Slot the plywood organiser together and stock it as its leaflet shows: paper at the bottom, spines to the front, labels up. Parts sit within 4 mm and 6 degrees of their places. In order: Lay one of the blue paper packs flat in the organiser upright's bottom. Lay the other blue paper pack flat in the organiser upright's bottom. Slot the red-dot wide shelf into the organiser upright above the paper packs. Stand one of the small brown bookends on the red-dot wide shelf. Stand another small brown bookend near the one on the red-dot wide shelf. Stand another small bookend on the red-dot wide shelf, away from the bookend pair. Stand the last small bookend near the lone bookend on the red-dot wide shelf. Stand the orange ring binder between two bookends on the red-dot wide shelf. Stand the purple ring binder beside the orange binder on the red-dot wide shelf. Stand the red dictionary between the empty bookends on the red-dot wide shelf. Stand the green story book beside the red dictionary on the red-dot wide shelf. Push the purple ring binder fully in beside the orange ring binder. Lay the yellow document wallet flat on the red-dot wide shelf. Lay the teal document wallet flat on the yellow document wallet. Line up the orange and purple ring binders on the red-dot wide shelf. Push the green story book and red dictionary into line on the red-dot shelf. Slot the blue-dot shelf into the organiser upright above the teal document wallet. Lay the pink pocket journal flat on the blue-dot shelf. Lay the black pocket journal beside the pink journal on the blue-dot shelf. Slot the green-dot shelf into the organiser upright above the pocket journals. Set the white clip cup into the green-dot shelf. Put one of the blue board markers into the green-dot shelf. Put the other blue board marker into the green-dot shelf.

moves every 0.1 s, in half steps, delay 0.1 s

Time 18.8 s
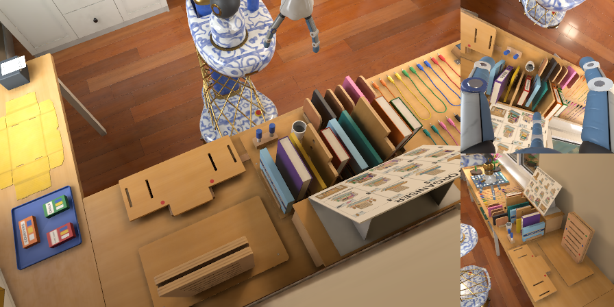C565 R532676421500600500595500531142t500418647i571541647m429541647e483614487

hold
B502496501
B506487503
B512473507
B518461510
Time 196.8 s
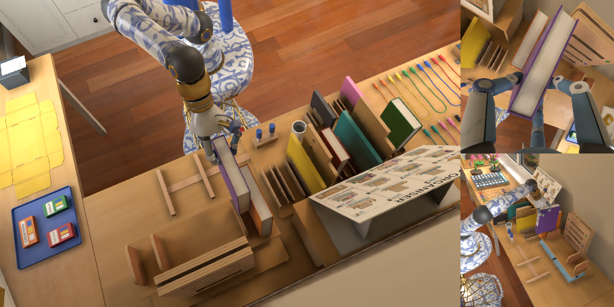C565 R478681328518589457408499460031t500466646i514511643m485511643e417637418

R499508502
R499508502
R499508502
R500508500
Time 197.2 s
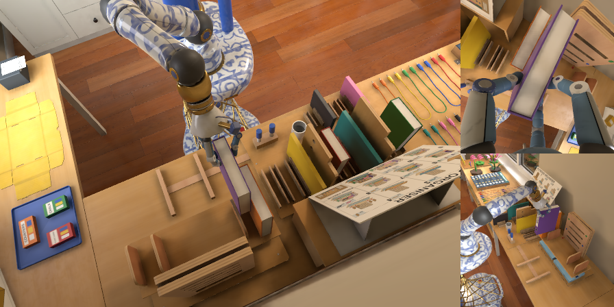C565 R478683328518589457408499460031t500466646i514511643m485511643e416638418

R500506500
hold
R499498502
hold
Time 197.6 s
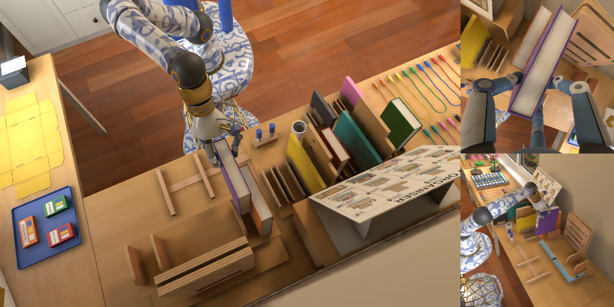C565 R478685328518589457408499460031t500466646i514511643m485511643e415638418

hold
R500522500
R500546500
R500560500
R499562502
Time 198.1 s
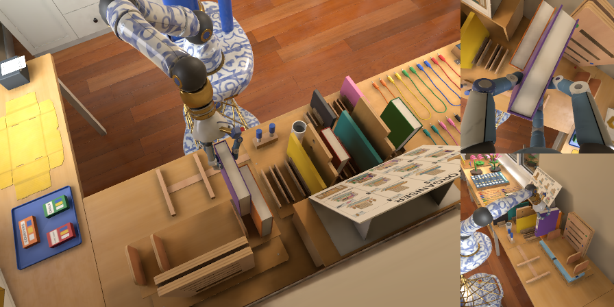C565 R478690328518589457408499460031t500466646i514511643m485511643e414639417

R499556502
R497546501
R499524502
R499506502
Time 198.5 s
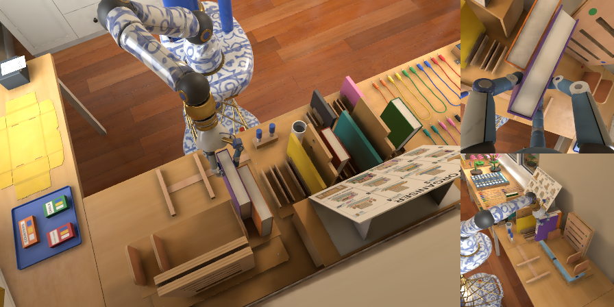C565 R478702328518589457408499460031t500466646i514511643m485511643e413641416

hold
hold
hold
R499500502
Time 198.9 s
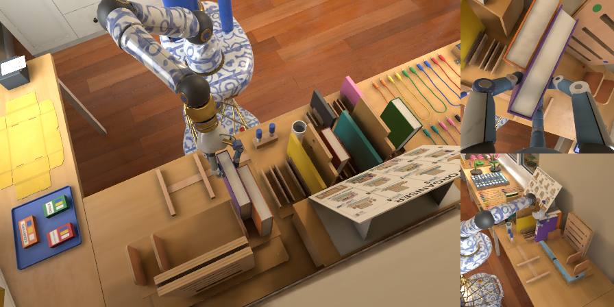C565 R478704328518589457408499460031t500466646i514511643m485511643e412642416

R499504502498500499500
R499506502496500498500
R500508500
R500506500496500498500
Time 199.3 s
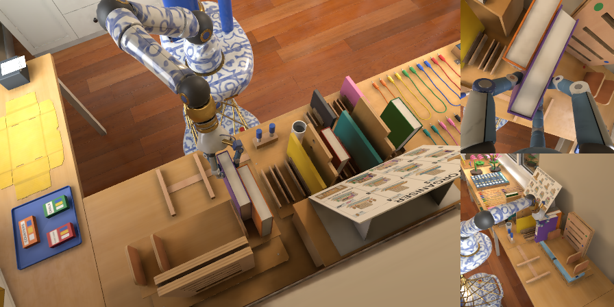C565 R478705329518588456408499460031t500466646i514511643m485511643e412642416

R502504501496500498500
R499502502496500498500
R499502502496500498500
R499502502494500498500t500528487i501482495
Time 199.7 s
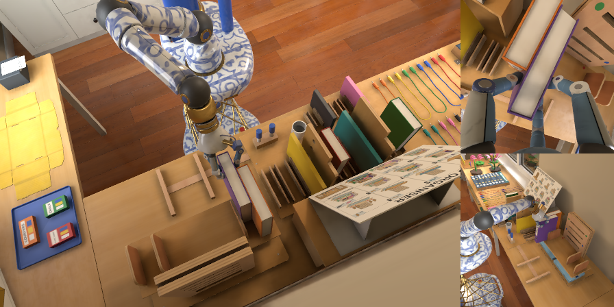C565 R478706329519587455408499460031t500466646i514511643m485511643e412642417

R499502502
R499502502496500498500
R500502500497500497500
R500504500
